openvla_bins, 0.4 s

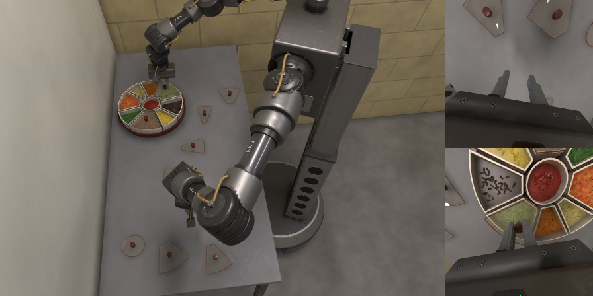R -255 -274 1563, 0 54 84, -100 8 -5, 16. L -93 226 1212, 0 54 84, -97 -21 13, 38. Base. Camera 1257, 0 -54 -84

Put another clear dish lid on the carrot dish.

128 129 130 128 128 127 0 166 191 93 128 128 128 89 128 128 128
